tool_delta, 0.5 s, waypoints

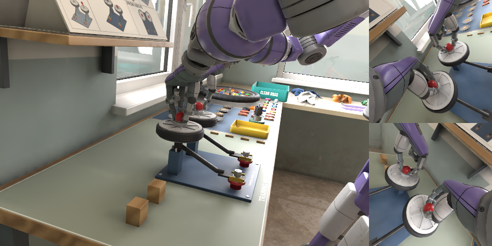R 60 185 861, 0 100 0, -97 0 -24, 18, tips 14 29 124, 24 63 126, 7 61 125, -10 42 56. L 12 184 718, 0 100 0, 51 0 -86, 17, tips 16 -30 124, 25 -62 125, 5 -63 125, -10 -43 56. Base. Camera 349, 3 27 96, 99 -10 0

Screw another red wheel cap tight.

R501500499500500535485t507532486i497480492m499484492r500501499 L499500499501500535485t501468486i497515494m501516493r500500500 B500500500
